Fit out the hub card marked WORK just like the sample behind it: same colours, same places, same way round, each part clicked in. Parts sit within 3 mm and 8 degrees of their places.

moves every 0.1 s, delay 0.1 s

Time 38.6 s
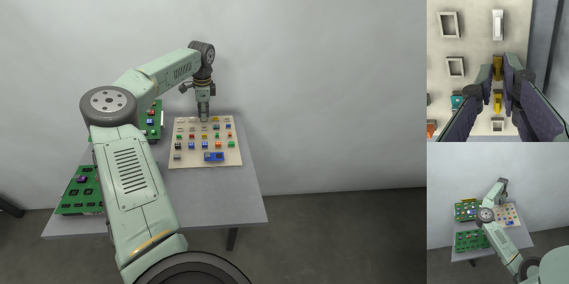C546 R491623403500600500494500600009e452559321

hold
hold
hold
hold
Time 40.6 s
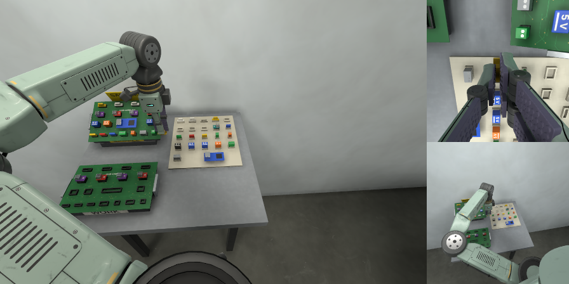C546 R459604364499600501493499600004e421547282

R450501467
R447500470
R447500474
R446501476
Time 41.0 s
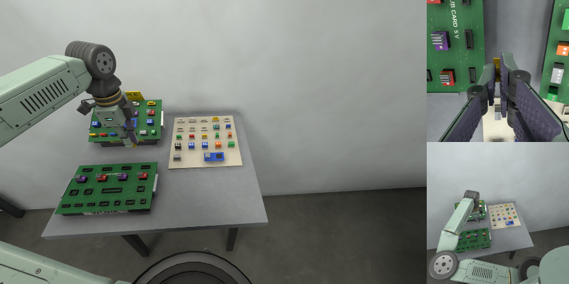C546 R434604348500600501493499600004e414548262

R445506478e493512472
R445511481
R452516485
R463518490
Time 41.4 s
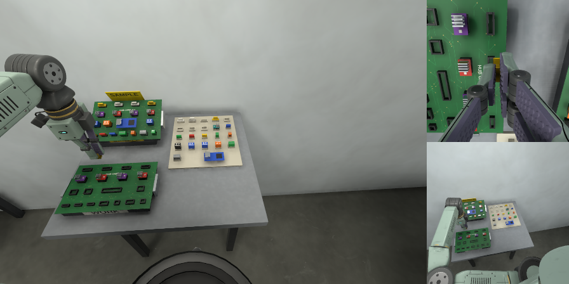C546 R414607340500600500493500600004e411553249

R477516495
R490511498
hold
R500501500
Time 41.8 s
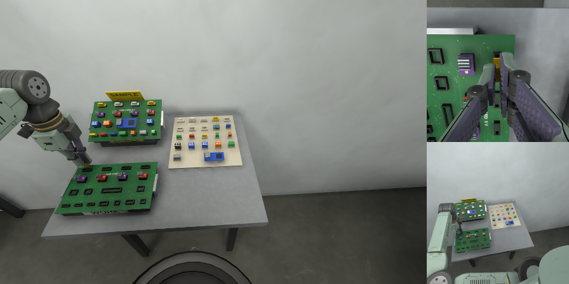C546 R402614336500600500493500600004e410557246

hold
hold
R500502500
R500505500
R500508500
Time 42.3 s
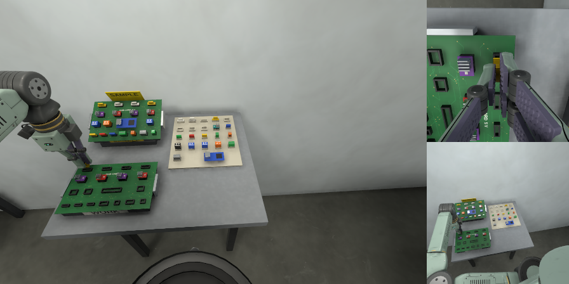C546 R402614336500600500493500600004e410557246

R500509500
R500509500
R500508500
R500503500
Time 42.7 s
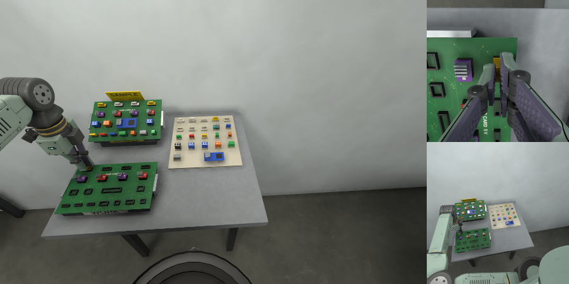C546 R402617336500600500493500600004e409558246

R500501500
R500500500
hold
hold
R500500500500500500514
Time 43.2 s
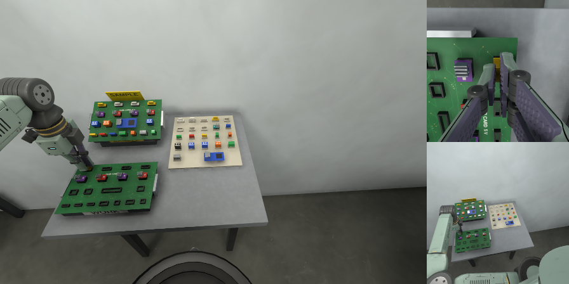C546 R402617336500600500493500600004e409558246

R500500500500500500506
hold
hold
R500496500
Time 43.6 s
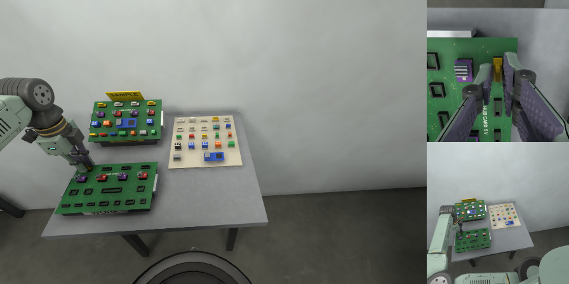C546 R402617336500600500493500600012e409558246

R500490500
R504486500
R511486499
R524490498
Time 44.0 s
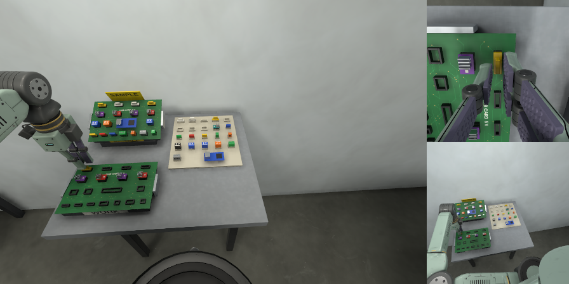C546 R404613336500600500493500600012e410557246

R540496497
R552499498
R558500501
R559500506e502495516
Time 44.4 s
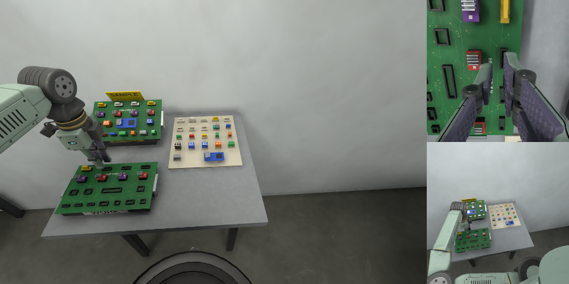C546 R422611335499600500493500600012e410553245

R558500511e502497524
R555500517
R554500524
R548501532
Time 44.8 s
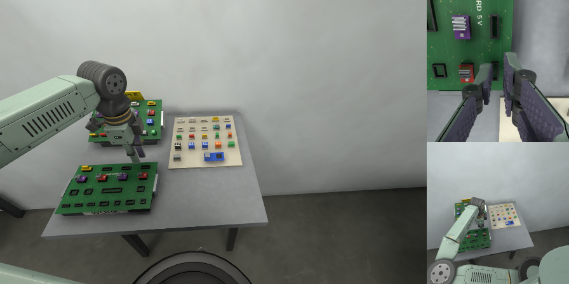C546 R446611341499600500493500600012e412551255

R543500540
R536500546
R527500551
R521500556
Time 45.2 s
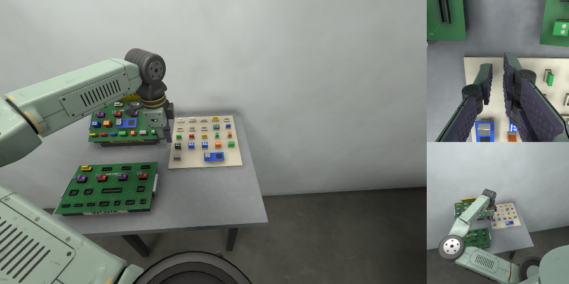C546 R463611359500600500493500600012e418549277

R513500557
R507501558
R502503559
R498508555
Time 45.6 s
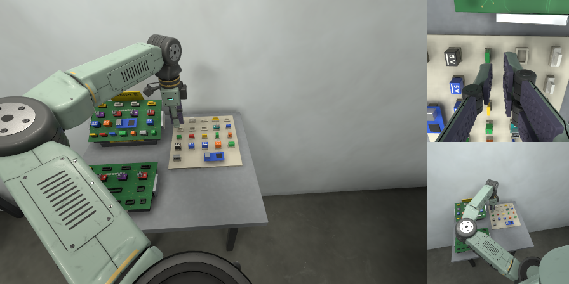C546 R468612384500600499493501600012e430551299

R496514546
R495516532
R496512518
R497507507
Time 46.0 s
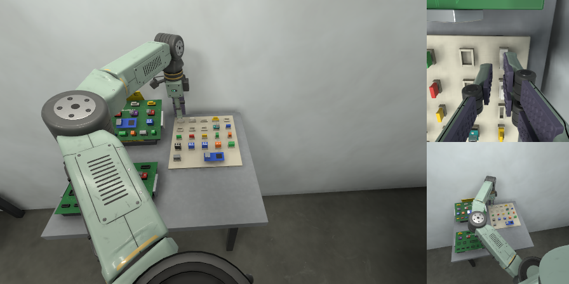C546 R467617401500600499493501600012e442557314

R498503502
hold
hold
hold
R499507500
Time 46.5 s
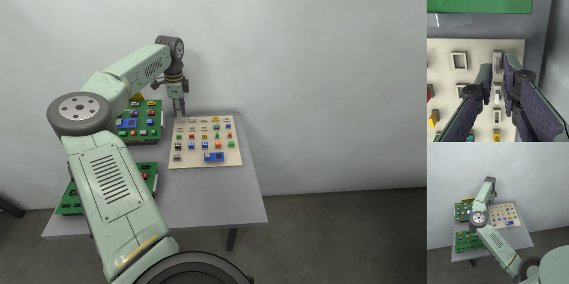C546 R467618402500600500493500600012e443559315

R499513500500501500500
R499513500
R500508500501500499488
hold
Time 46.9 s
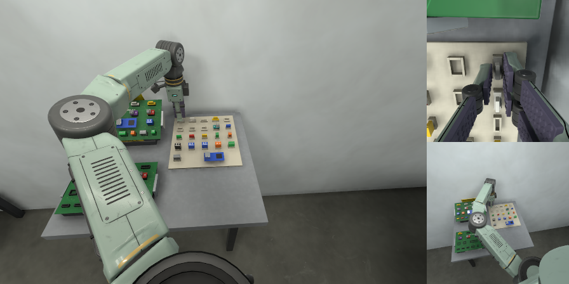C546 R467622402500600500494500600012e443560315

R500500500500500500500
R500500500
hold
hold
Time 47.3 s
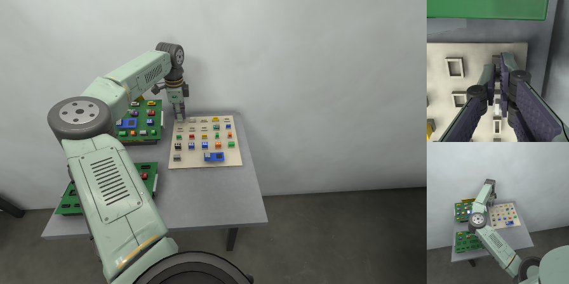C546 R467623402500600501494500600005e442561315

hold
hold
R500499500
R500493500
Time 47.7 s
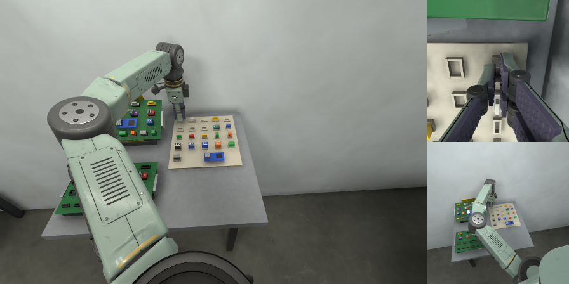C546 R467623402500600501494499600004e442561315

R500485499
R501474492
R501468483
R501473467e479484476
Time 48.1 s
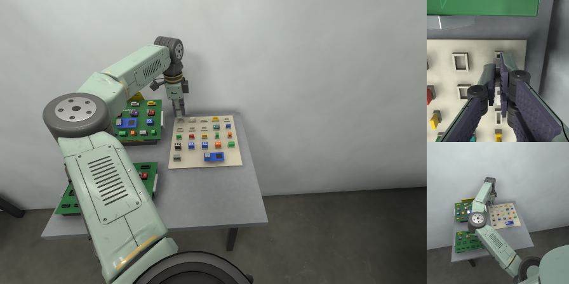C546 R467619401500600501494499600004e442557313

R500483452e470487466
R495492443
R491498440
R484501440
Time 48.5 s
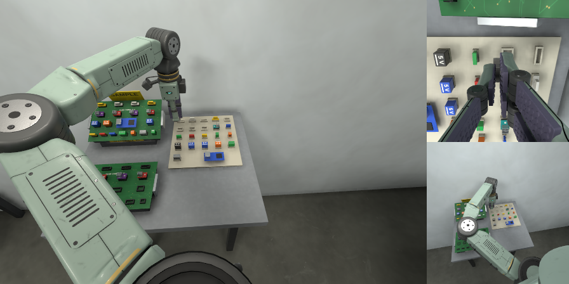C546 R467608382499600502494498600004e430550298

R476501442
R466500445
R460500452e478503446
R452501458e482507448
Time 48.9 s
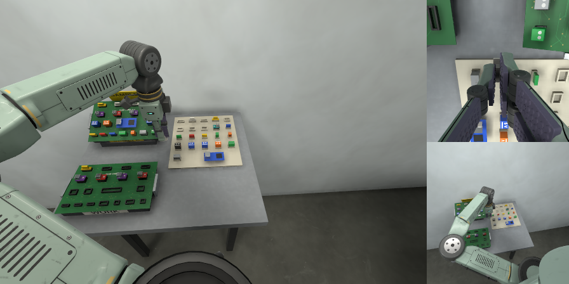C546 R457608357500600502494498600004e418548275

R446501465
R442502473499499500500
R443503480
R450508486
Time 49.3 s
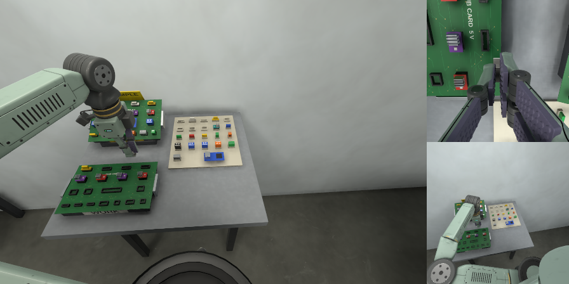C546 R438608343500600501494499600004e412551254

R459512491
R477512496
R490509499
R497505500
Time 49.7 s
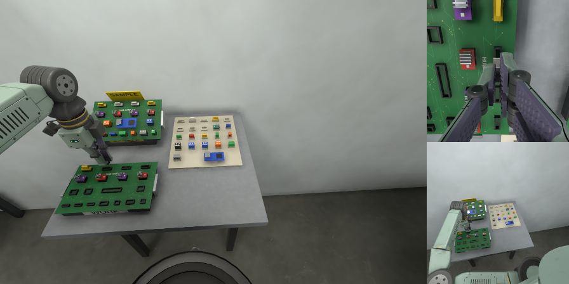C546 R418612337501600501493500600004e410554247

R499501500
hold
hold
R500502500
R500505500
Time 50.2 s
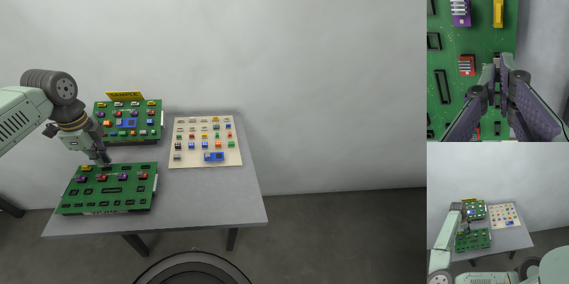C546 R417613337500600501493499600004e410555247

R500508500
R500509500
R500509500
R500508500
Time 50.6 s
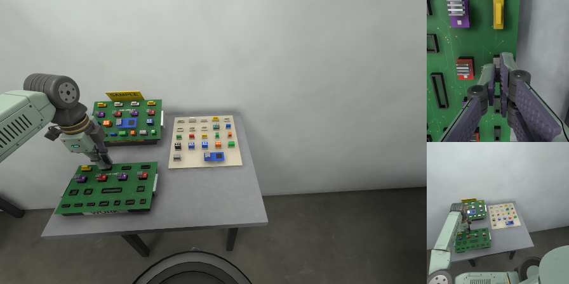C546 R417616337500600501493499600004e410556247

R500503500
R500501500
R500500500
hold
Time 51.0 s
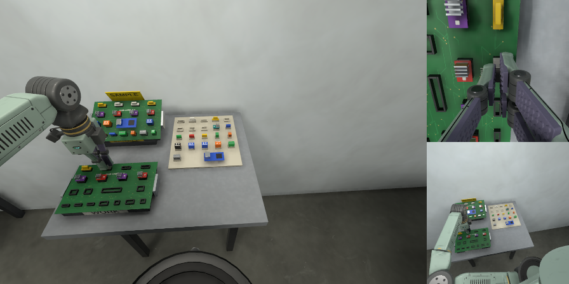C546 R417617337500600501493499600004e410556247

hold
R500500500499500500514
R500500500499500500506
hold
hold
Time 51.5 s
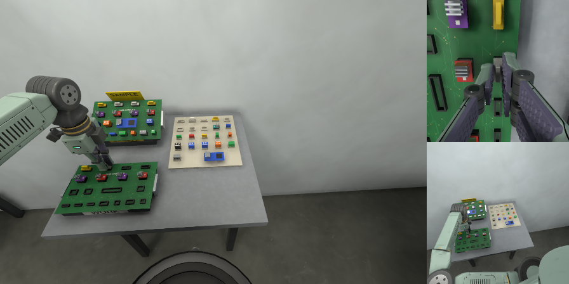C546 R417617337500600500493500600012e410556247

R500496500
R500490500
R504480501
R511470503
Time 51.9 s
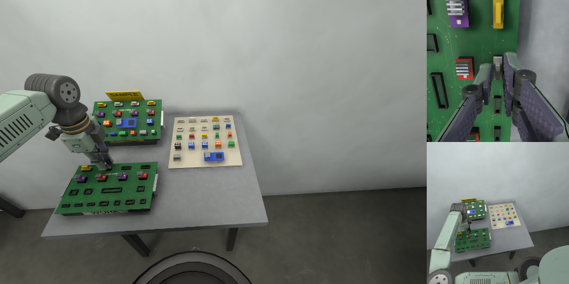C546 R417615337500600500493500600012e410555247

R524469509e505485511
R538477515e505489521
R548487522
R553495528
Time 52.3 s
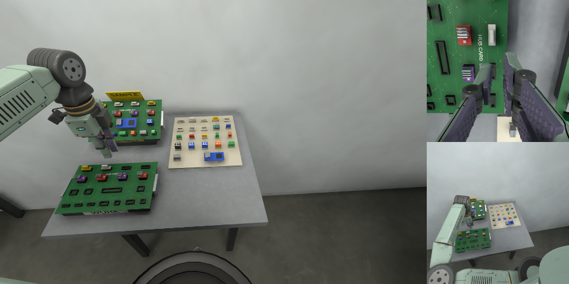C546 R425604340500600500493500600012e412549252

R555500533
R552501537
R550500542501501500500
R544500545
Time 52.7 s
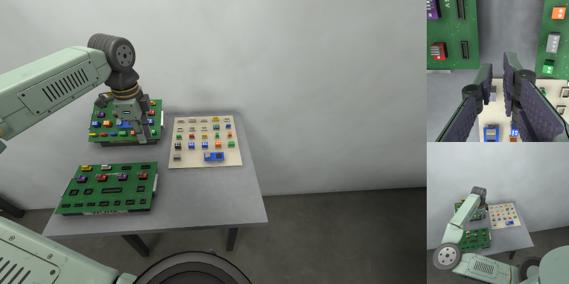C546 R450602355500600499493501600012e417546271

R542502550
R536508552
R531515555
R527522557
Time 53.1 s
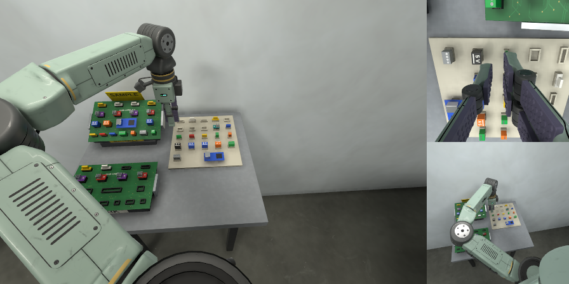C546 R468604376500600499494500600012e429546295

R522526553
R515526544
R508522530
R503515516
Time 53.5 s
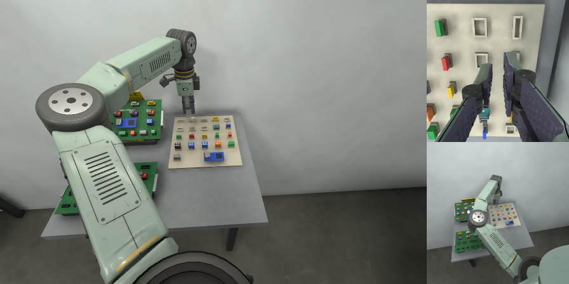C546 R478614398500600499494501600012e445555315

R499508506
hold
R499501500
hold
